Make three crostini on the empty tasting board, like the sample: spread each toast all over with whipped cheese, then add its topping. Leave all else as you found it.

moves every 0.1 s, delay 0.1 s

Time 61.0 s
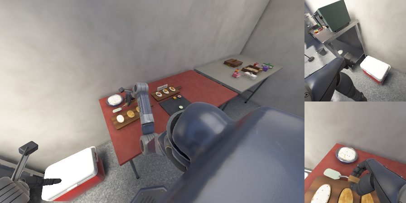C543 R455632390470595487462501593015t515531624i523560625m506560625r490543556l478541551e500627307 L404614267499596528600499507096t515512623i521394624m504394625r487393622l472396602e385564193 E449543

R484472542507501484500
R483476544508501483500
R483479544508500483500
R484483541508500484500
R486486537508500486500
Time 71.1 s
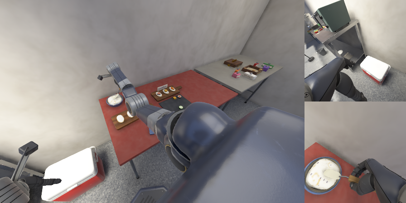C543 R438623423516599502463504593015t515531624i523561625m506561625r490543556l478541551e485586336 L404613267499596528600499507096t515512623i521394624m504394625r487393622l472396602e385564193 E449543

R500494498
R502487498
R509484496499500502500
R518485492499500504500
R530494486498500506500
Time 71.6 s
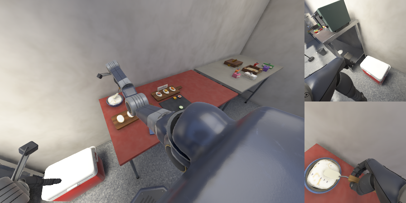C543 R439619422514599501462504593015t515531625i523561626m506561625r490543556l478541551e486586335 L404614267499596528600499507096t515512623i521394624m504394625r487393622l472396602e385564193 E449543

R539503480496500508500
R546508477495500510500e517541484
R548510476495500511500
R549511475495500511500
R550511475494500511500
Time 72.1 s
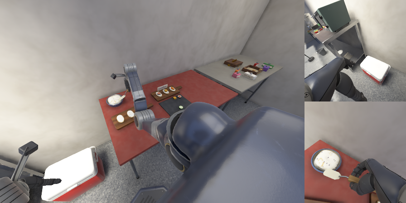C543 R459620412498600496462503592015t515531625i523561626m506561625r490543556l478541551e494608328 L404613267499596528600499507096t515512623i521394624m504394625r487393622l472396602e385564193 E449543

R550511475494500511500
R549512475494500511500
R548514475495500511500
R548516476495499511500
R544517477495499510500
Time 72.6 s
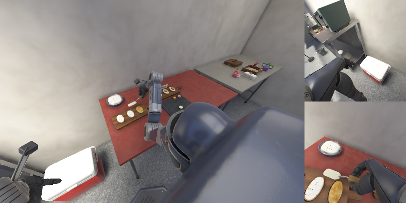C543 R482626399479597487461504592015t515531625i523561626m506561625r490543556l478541551e505621319 L404613267499596528600499507096t515512623i521394624m504394625r487393622l472396602e385564193 E449543

R539517480495500509500
R530515485496500507500
R520511490498500504500
R510506494499500502500
hold
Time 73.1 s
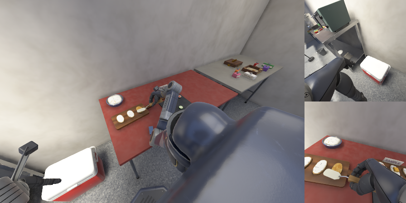C543 R503636388463591480460504592015t515531625i523561626m506561625r490543556l478541551e513627314 L404613267499596528600499507096t515512623i521394624m504394625r487393622l472396602e385564193 E449543

hold
hold
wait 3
R500499500
hold
hold
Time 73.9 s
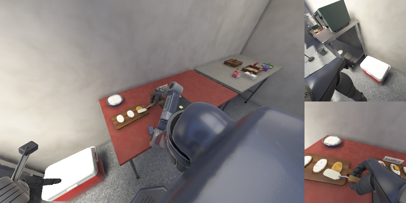C543 R503636388462590479460504592015t515531625i523561626m506561625r490543556l478541551e513627313 L404614267499596528600499507096t515512623i521394624m504394625r487393622l472396602e385564193 E449543

R500506498501501499500
R500513498502502499500
R499514500502502499500
R498512502
R495508506
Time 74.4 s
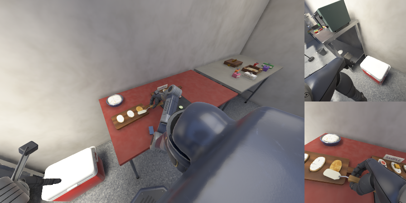C543 R503641388463591482462503593015t515531625i523561626m506561625r490543556l478541551e513629310 L404613267499596528600499507096t515512623i521394624m504394625r487393622l472396602e385564193 E449543

R493504510
R491501513
R490500514
R489500514
R489499514
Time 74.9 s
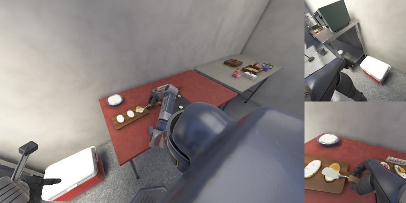C543 R499643394463591482462503593015t515531625i523561625m506561626r490543556l478541551e512628313 L404614267499596528600499507096t515512623i521394624m504394625r487393622l472396602e385564193 E449543

R490500514
R490499513
R490498513
R491495513
R493487510
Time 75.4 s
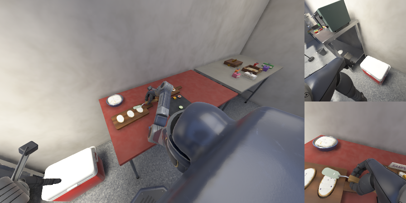C543 R493643402463591482462503592015t515531625i523561625m506561626r490543556l478541551e510624318 L404614267499596528600499507096t515512623i521394624m504394625r487393622l472396602e385564193 E449543

R495481504501501500500
R496480488500502500500
R497482471500504501500
R498487458500505501500
R499490450499506502500
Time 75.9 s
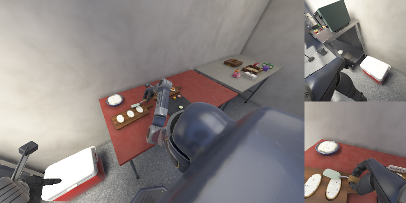C543 R490634397462591484466502594015t515531625i523561625m506561626r490543556l478541551e508624317 L404614267499596528600499507096t515512623i521394624m504394625r487393622l472396602e385564193 E449543

R499493447499506502500
R498497446499506502500
R498501446499506502500
R498505447499506502500
R499510447499507502500
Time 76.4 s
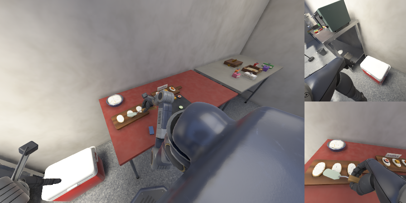C543 R488633369457590489478502598015t515531625i523561625m506561626r490543556l478541551e513635293 L404614267499596528600499507096t515512623i521394624m504394625r487393622l472396602e385564193 E449543

R499514449499506501500
R499517455499505501500
R499519462499504502500t503520493i499490496m500491496
R499516473499503502500
R500512483
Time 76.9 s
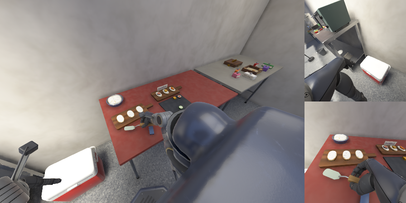C543 R487640346454589492488503599015t515531625i523561625m506561626r490543556l478541551e537635262 L404613267499596528600499507096t515512623i521394624m504394625r487393622l472396602e385564193 E449543

R500507492
hold
hold
hold
hold
R501500499500501500500
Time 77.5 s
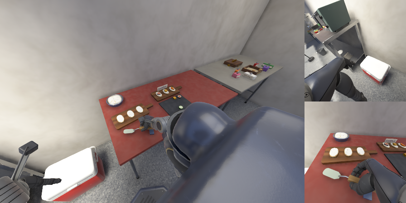C543 R487644342453588492489503599015t515531624i524561625m507561626r490543556l478541551e543633256 L404614267499596528600499507096t515512623i521394624m504394625r487393622l472396602e385564193 E449543

R502500500
hold
hold
hold
R500507499502500498500
R500513499503500497500
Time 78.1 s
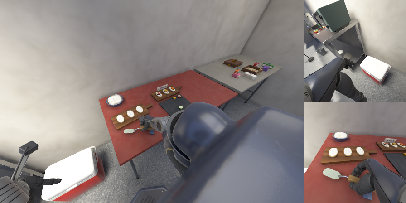C543 R487644342453588492490503599015t515531624i524561625m507561626r490543556l478541551e543633255 L404614267499596528600499507096t515512623i521394624m504394625r487393622l472396602e385564193 E449543

R500513499502500498500
R501510499t502515495i499493497m499493497
R501505499t501505499i500497499m500497499
Rt500499500i500501500m500501500
Rt500498500i500502500m500502500
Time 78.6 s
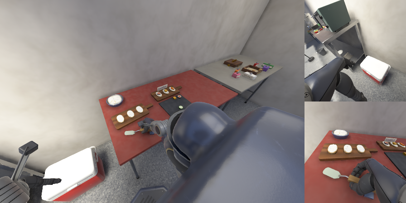C543 R487650342456590495490501599016t516531625i524561625m506561626r490543556l478541551e547631253 L404614267499596528600499507096t515512623i521394624m504394625r487393622l472396602e385564193 E449543

Rt500497500i500503500m500504500
Rt500497500i500504500m500504500
Rt500492500i500508501m500509500r500498503l500500503
Rt500494500r500498506l500499503
Ri500505500r500500505l501498506
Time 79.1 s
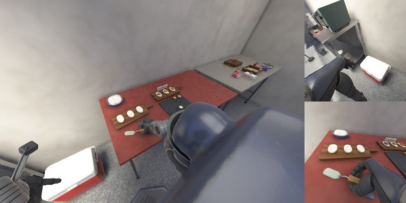C543 R487650342456590495490501600027t515525625i524567625m506568626r490542557l478541552e547631253 L404614267499596528600499507096t515512623i521394624m504394625r487393622l472396602e385564193 E449543

Rr500500503
Rr500500502l500500503
Rr500500502l500500502
R501498500r500500502
R501489500r500500502
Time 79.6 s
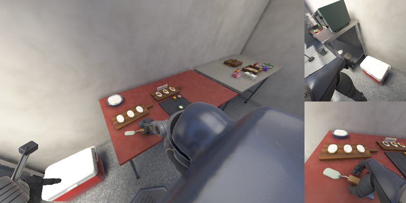C543 R487650342456590495490501599036t515521625i524572625m506573626r490541563l478539558e547631253 L404614267499596528600499507096t515512623i521394624m504394625r487393622l472396602e385564193 E449543

R500479500l501500501
R500475499r500499501
R501476499r500499501
R501485500
hold
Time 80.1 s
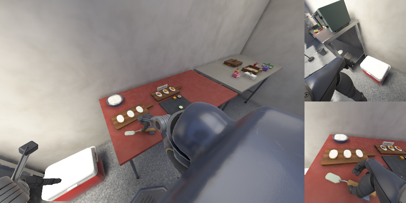C543 R487639342456590495490500600036t515521625i524572625m506573626r490540566l479539560e542633257 L404614267499596528600499507096t515512623i521394624m504394625r487393622l472396602e385564193 E449543

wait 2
Rt500497500i499505501m500496498
Rt500487501i497516502m499482486
Rt499475500i495524500m499473469
Rt500473498i495522498m500478461
Rt500480497i494517496m501490469
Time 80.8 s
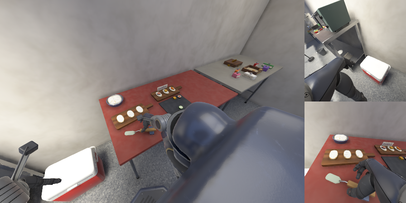C543 R487639342456590495490501600044t515513626i522584627m506559616r490540566l479539560e542634258 L404614267499596528600499507096t515512623i521394624m504394625r487393622l472396602e385564193 E449543

Rm501498484
Ri498504499m500499494
Rm500501495
hold
hold
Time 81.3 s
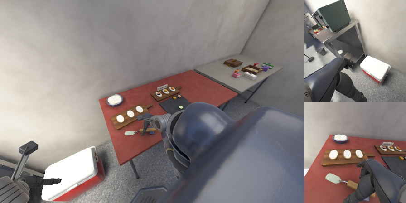C543 R487639342456590495490501600071t515488623i515606624m506543576r490540566l479539560e542634258 L404614267499596528600499507096t515512623i521394624m504394625r487393622l472396602e385564193 E449543

R508496506500501503500t500510501i500495501
R517492513500503506500t500517502i500489502
R527491523500506509500t500516501i500487501
R536492531501508511500t500513500i500487500
R541493535501508510500t500512500i500489500
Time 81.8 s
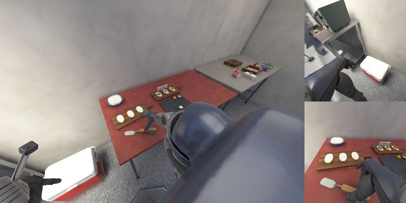C543 R494636348449586497495500600051t515503625i516594626m506544574r490540566l479539560e537635260 L404614267499596528600499507096t515512623i521394624m504394625r487393622l472396602e385564193 E449543

R542495536501508508500t500506500i500489500
R541498537501508507500t500505500i499495500
R541500537502508506500t500502500i500496500
R542500536502508506500t500504500i500496500
R542500536501508506500t500501500i500498500
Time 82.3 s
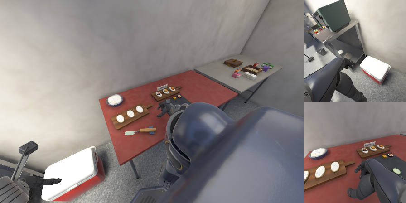C543 R516634369436576508510498599033t515514624i515581625m506544574r490540566l479539560e521638279 L404614267499596528600499507096t515512623i521394624m504394625r487393622l472396602e385564193 E449543

R541500536501508505500t500505499i500494499
R541501536501508505500t500499500i500501500
R541501536501509505500i500502500e501484546
R541500536502509505500
R540500536502508505500
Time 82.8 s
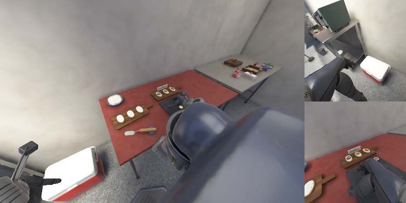C543 R536634387430569518523498597029t515517624i515577625m506544574r490540566l479539560e517631307 L404614267499596528600499507096t515512623i521394624m504394625r487393622l472396602e385564193 E449543

R541501536501508505500
R541503536501509504500
R540505536501510503500
R538509535500510501500
R535512532499509499500
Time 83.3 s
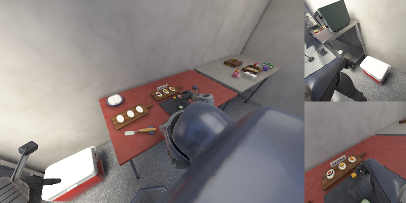C543 R558634408427561531538499593031t515515624i515579625m506544574r490540566l479539560e528620326 L404613267499596528600499507096t515512623i521394624m504394625r487393622l472396602e385564193 E449543

R527513524498508498500
R518511515498506497500
R508507507
R501502501500502499500
hold
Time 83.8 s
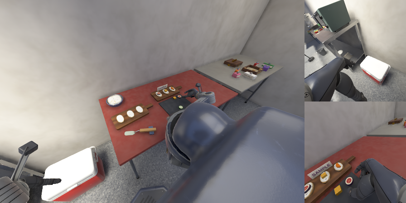C543 R574641423432563538549500587031t515515624i515579625m506544574r490540566l479539560e536613332 L404613267499596528600499507096t515512623i521394624m504394625r487393622l472396602e385564193 E449543

hold
hold
hold
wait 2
R499498498
hold
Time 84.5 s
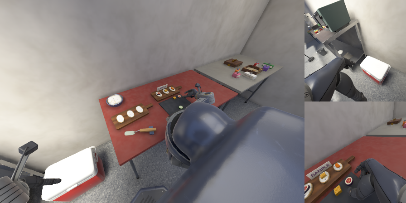C543 R573641423433563539550500586031t515515624i515579625m506544574r490540566l479539560e536614331 L404613267499596528600499507096t515512623i521394624m504394625r487393622l472396602e385564193 E449543

R500499499
hold
R498501501500500499500
R493504505499500498500
R488509510498500496500
R485512514497500494500
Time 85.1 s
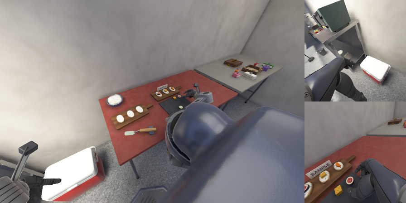C543 R572642424434564538550500586031t515515624i515579625m506544574r490540566l479539560e535614331 L404613267499596528600499507096t515512623i521394624m504394625r487393622l472396602e385564193 E449543

R486513513497500495500
R490511508499500497500
R496510503500500498500
R499509500
R500506499
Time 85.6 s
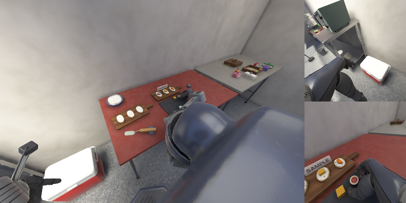C543 R566649429439571536550500587031t515515624i515579625m506544574r490540566l479539560e533614332 L404613267499596528600499507096t515512623i521394624m504394625r487393622l472396602e385564193 E449543

hold
hold
Rt500505500i500496500
Ri500495500
Rt500505500i500495500
Rt500504500i500495500
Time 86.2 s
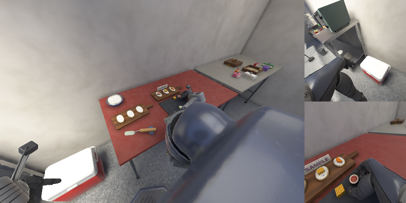C543 R566651430439571536550499587026t515518625i515576625m506544574r490540566l479539560e533614332 L404613267499596528600499507096t515512623i521394624m504394625r487393622l472396602e385564193 E449543

Rt500504500i500495500
Rt500504500i500495500
Rt500504500i500495500
Rt500501500i500498500
Rt500504499i500496499m500500499r500500499l500500499
Rm500500497r500500497l500500498
Rt500506499i500495499m500500497l500500497
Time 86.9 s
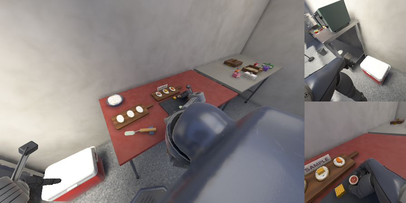C543 R566651430439571536550499587018t515524624i515569625m506544573r490540565l479539559e533614332 L404613267499596528600499507096t515512623i521394624m504394625r487393622l472396602e385564193 E449543

Rt500505499m500500497r500500497
Rm500500497r500501498l500501498
Rr500501498
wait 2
R500496499
R500491498
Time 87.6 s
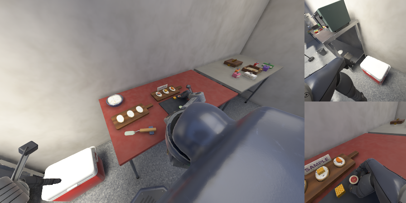C543 R566651430439571536550499587016t515525624i515568625m506544569r490541561l478540556e533614332 L404613267499596528600499507096t515512623i521394624m504394625r487393622l472396602e385564193 E449543

R496484497500499500500
R491479494500498500500
R480476488500495500500
R469475482500492500500
R461479478500491500500e477510489
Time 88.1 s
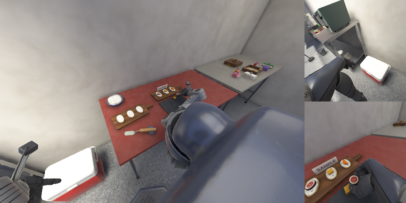C543 R561642427438571533547499588016t515525624i515568625m506544568r490541561l478540556e529615331 L404613267499596528600499507096t515512623i521394624m504394625r487393622l472396602e385564193 E449543

R456485476500490501500
R454491474500490501500
R454496474500491500500
R453498474500491501500
R453499474500490501500
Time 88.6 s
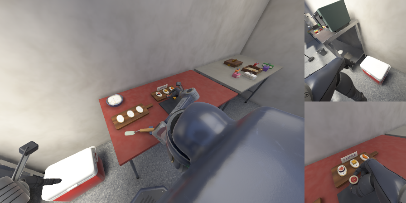C543 R535636412433571521530499595016t515525624i515568625m506544568r490541561l478540556e517623321 L404614267499596528600499507096t515512623i521394624m504394625r487393622l472396602e385564193 E449543

R454500474499490500500
R454499474499491500500
R454499474500491501500
R454499474500491501500
R454499474500491501500
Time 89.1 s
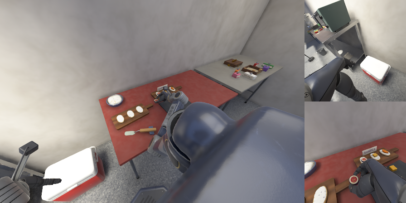C543 R509636398430571509513500599016t515525624i515568625m506544568r490541561l478540556e511631306 L404614267499596528600499507096t515512623i521394624m504394625r487393622l472396602e385564193 E449543

R454500474500490500500
R454500474500490500500
R454499475500491501500
R454499475500491501500
R454500475500491500500
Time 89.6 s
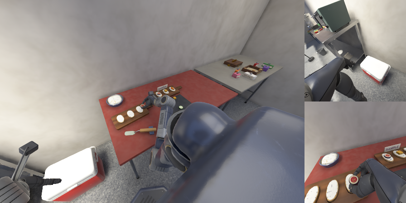C543 R483636383429571497495500600016t515525624i515568625m506544568r490541561l478540556e512635292 L404614267499596528600499507096t515512623i521394624m504394625r487393622l472396602e385564193 E449543

R454501475500491500500
R455502475500491501500
R458504476500492501500
R463506479500493500500
R473506485500495500500
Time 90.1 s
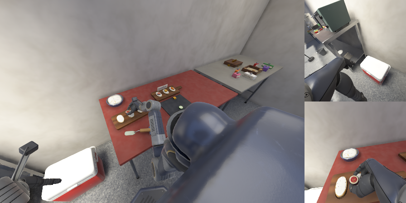C543 R458637370431571485479500598016t515525624i515568625m506544568r490541561l478540556e514637284 L404614267499596528600499507096t515512623i521394624m504394625r487393622l472396602e385564193 E449543

R483505490500497500500
R492503494500498500500
hold
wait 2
R501499500
hold
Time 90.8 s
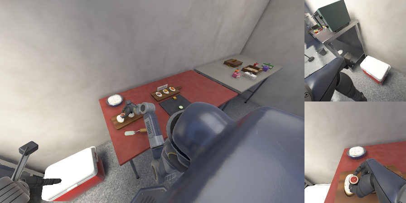C543 R451639366432571482475500597016t515525624i515568625m506544568r490541561l478540556e515637283 L404614267499596528600499507096t515512623i521394624m504394625r487393622l472396602e385564193 E449543

R502499501
hold
hold
hold
R495503498
R489507496
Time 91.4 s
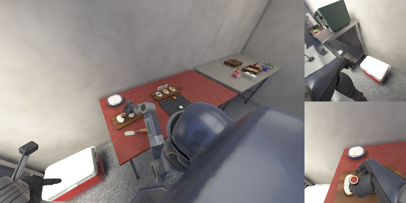C543 R451639366432571482475500597016t515525624i515568625m506544568r490541561l478540556e515637283 L404614267499596528600499507096t515512623i521394624m504394625r487393622l472396602e385564193 E449543

R488510496
R490511497
R494510498
R498508498t500503500
R500504499t500501500i500499500
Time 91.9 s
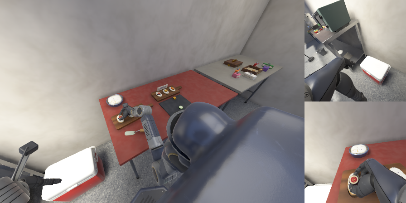C543 R446645365432571482475500597016t515525624i515568625m506544568r490541561l478540556e516637281 L404614267499596528600499507096t515512623i521394624m504394625r487393622l472396602e385564193 E449543

Rt500499500i500501500
Rt500498500i500502500
Rt500497500i500504500
Rt500496500i500504500
Rt500494500i500506500m500500502r500500502l500500502
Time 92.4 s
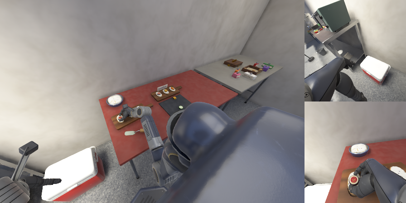C543 R446646365432571482475500597019t515523624i515571625m506544568r490541561l478540556e517637281 L404614267499596528600499507096t515512623i521394624m504394625r487393622l472396602e385564193 E449543

Rm500500504
Rm500500504r500500502
R501500499m500500503r500500502l500500501
Rm500500502r500500502
Rr500500502l500500501
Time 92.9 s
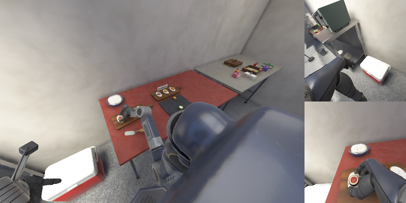C543 R446646365432571482475500597028t515517624i515576625m506544572r490541563l478540557e517637281 L404614267499596528600499507096t515512623i521394624m504394625r487393622l472396602e385564193 E449543

hold
Rr500499501l501499501
hold
R501498500
R502490500500501501500
R506483502499502502500
R517481506499507505500
R529483510499513508500
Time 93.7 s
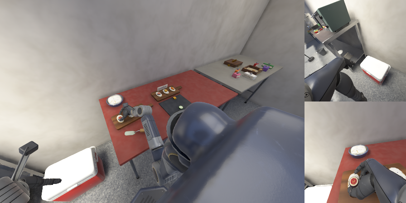C543 R447642365431570483476500597028t515517624i515577625m506544574r490540566l479539559e516637282 L404614267499596528600499507096t515512623i521394624m504394625r487393622l472396602e385564193 E449543

R539487514499516508500
R545490517500517507500t500504500i500496500
R549494519500518505500
R550496520500518503500t500503500
R550498521500518502500t500504500i500496500
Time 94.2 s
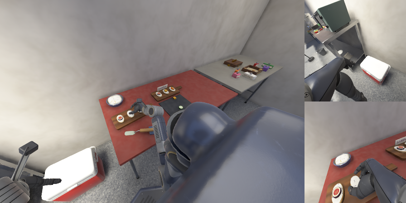C543 R465636373421561502502500600025t515519624i515574625m506544574r490540566l479539559e523638276 L404614267499596528600499507096t515512623i521394624m504394625r487393622l472396602e385564193 E449543

R551500520500518501500t500501500i500499500
R551499520501518500500t500499500i500501500
R550499520501518500500
R549500520500518500500t500499500
R549500520500518500500
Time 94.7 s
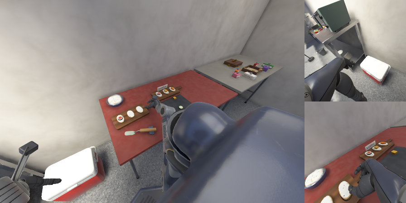C543 R496635387426558532539500592022t515521624i515573625m506544574r490540566l479539559e524638275 L404614267499596528600499507096t515512623i521394624m504394625r487393622l472396602e385564193 E449543

R549500521501518501500
R550500521501518501500e483499517
R550499520500518500500e480497521
R548500520500517500500
R549502521500518500500
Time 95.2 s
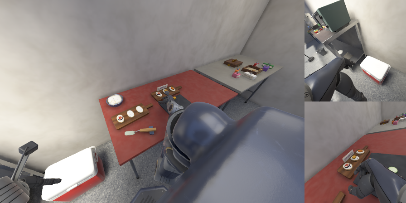C543 R524635400440558555568500573023t515521624i515573625m506544574r490540566l479539559e517637282 L404614267499596528600499507096t515512623i521394624m504394625r487393622l472396602e385564193 E449543

R548505521499519500500
R545508519498519499500
R540509517498518498500
R529509513498514498500
R518507508498510499500
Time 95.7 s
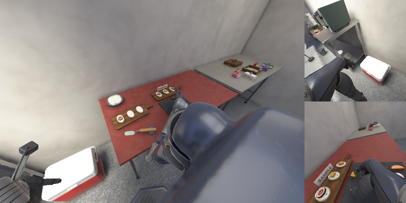C543 R550638411462559571589501546023t515521624i515573625m506544574r490540566l479539559e508633298 L404614267499596528600499507096t515512623i521394624m504394625r487393622l472396602e385564193 E449543

R509504503499506499500
hold
hold
hold
hold
